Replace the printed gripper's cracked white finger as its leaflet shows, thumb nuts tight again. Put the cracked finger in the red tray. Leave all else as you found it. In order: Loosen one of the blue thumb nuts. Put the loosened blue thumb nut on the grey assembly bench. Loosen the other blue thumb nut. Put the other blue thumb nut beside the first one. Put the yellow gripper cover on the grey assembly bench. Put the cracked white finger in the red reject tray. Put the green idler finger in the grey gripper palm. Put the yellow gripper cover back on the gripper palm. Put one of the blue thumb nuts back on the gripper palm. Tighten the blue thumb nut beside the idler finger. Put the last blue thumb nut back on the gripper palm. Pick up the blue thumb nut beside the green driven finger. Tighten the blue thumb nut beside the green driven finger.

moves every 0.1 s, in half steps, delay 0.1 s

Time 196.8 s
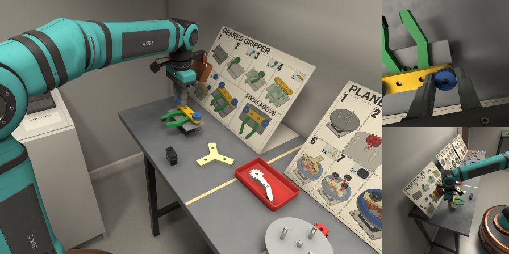C539 R496624441500600500462500592029

R499498497500646500500
R499498497500646500500
R499498497500646500500
R499498497500646500500
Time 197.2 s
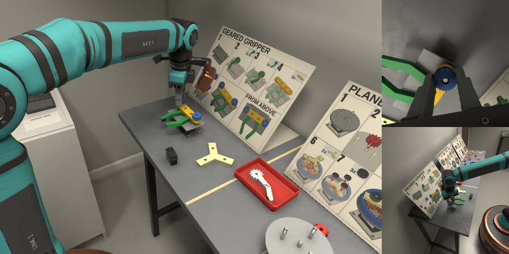C539 R496624441500600500532500595029

R499498497500646500500
R499498497500646500500
R499498497500648500500
R499498497500644500500
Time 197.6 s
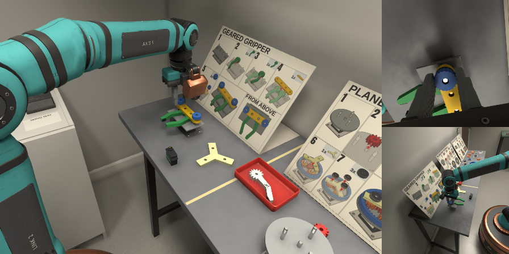C539 R496624441500600500595500532029

R499498497500610500500
R499498497500564500500
R499498497500526500500
hold
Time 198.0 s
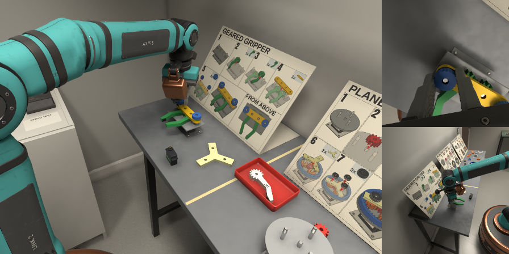C539 R496624441500600500597500476029

hold
hold
R499498497500500500512
hold
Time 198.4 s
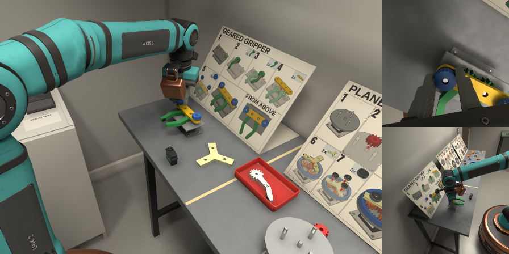C539 R496624441500600500596500473030

hold
hold
R498496499500482500500
R498496499500440500500
R498498499500396500500
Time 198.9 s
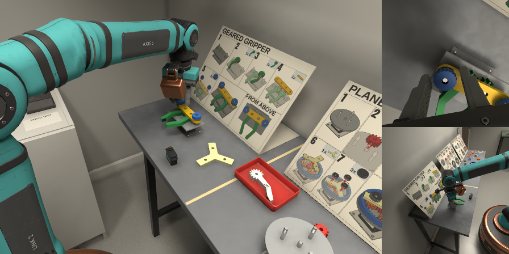C539 R496624441500600500597500477041

R499498497501368498500
R499498497501356498500
R499498497501354498500
R499498497500352500500
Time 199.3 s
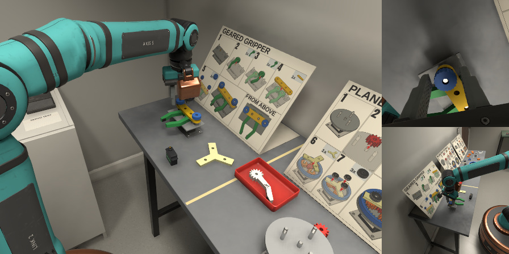C539 R496624441500600500593500537041

R498498499500352500500
R499496497500352500500
R499496497500352500500
R499496497500352500500
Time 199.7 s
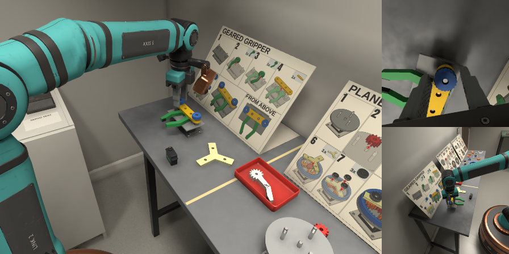C539 R496624441500600500525500597041

R499498497500352500500
R498498499502352501500
R499498497502352501500
R499498497502352501500
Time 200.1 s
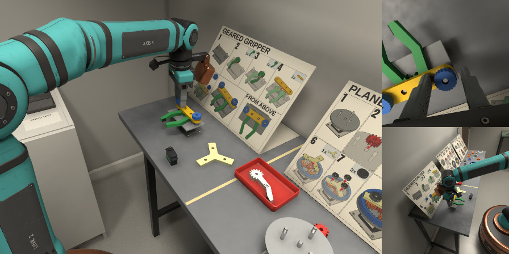C539 R496624441500600499445500584041

R499498497503352499500
R499498497501352498500
R501496498500352500500
R500496500500352500500
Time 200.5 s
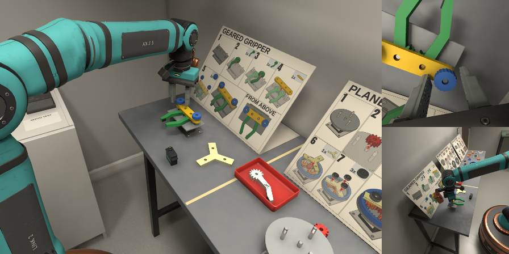C539 R496624441500600500403500526041

R500498500500352500500
R498498499500354500500
R499498497500354500500
R499498497500352500500
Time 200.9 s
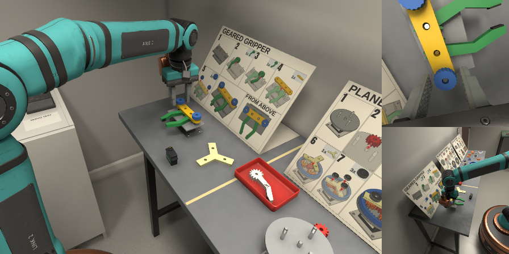C539 R496624441500600500416500446041

R499498497499352502500
R499498497499368502500
R499498497500412500500
R501498498500456500500
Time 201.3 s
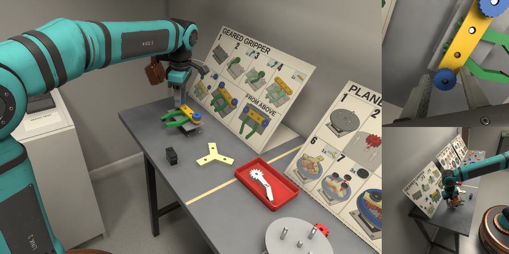C539 R496624441500600500481500402041

hold
hold
hold
R498496499500500500478
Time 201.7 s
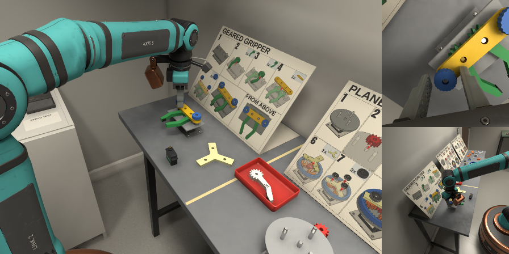C539 R496624441500600500501500400041

hold
hold
hold
R498498499500504500500
R498496499500538500500
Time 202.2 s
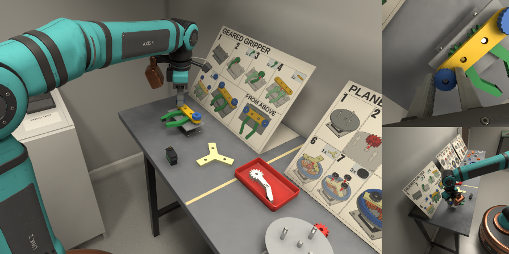C539 R496624441500600500501500400029

R498496499500582500500
R498496499500620500500
R498496499500640500500
R498496499500648500500
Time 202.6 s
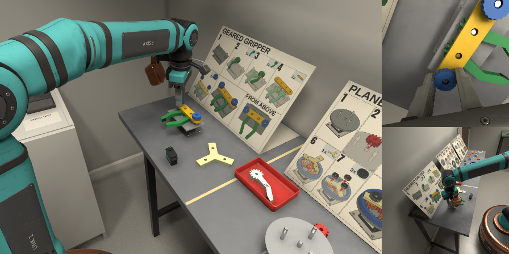C539 R496624441500600500467500406029

R498496499500650500500
R498496499500648500500
R498496499500648500500
R498496499500648500500
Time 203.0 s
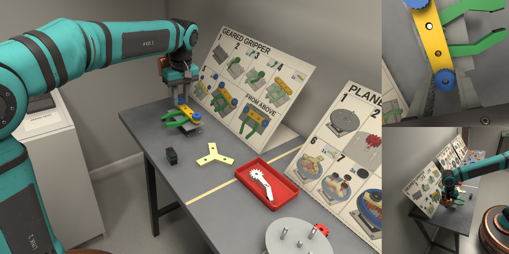C539 R496624441500600500408500460029

R498496499500650500500
R498496499500650500500
R498496499500650500500
R498498499500648500500
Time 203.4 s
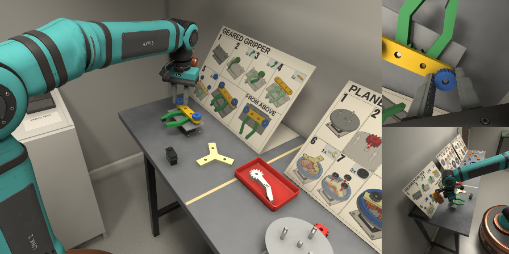C539 R496624441500600500413500550029

R498498499500648500500
R498498499500648500500
R498498499500648500500
R499498497500648500500
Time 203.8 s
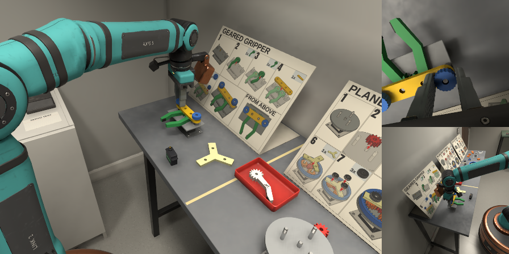C539 R496624441500600500479500598029

R499498497500646500500
R499498497500620500500
R499496497500588500500
R499496497500560500500
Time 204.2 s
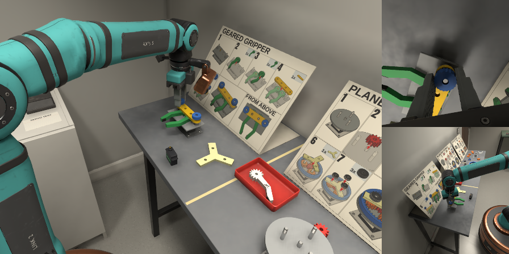C539 R496624441500600500546500589029

R499496497500548500500
R499496497500544500500
R499496497500542500500
R499496497500542500500
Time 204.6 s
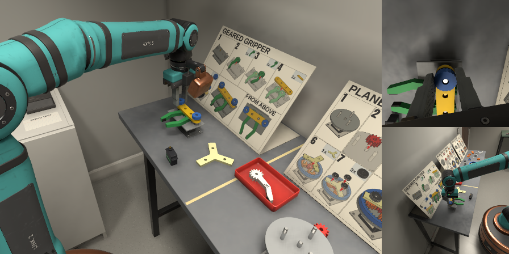C539 R496624441500600500574500568029

R499496497500542500500
R499496497500532500500
R499496497500520500500
hold
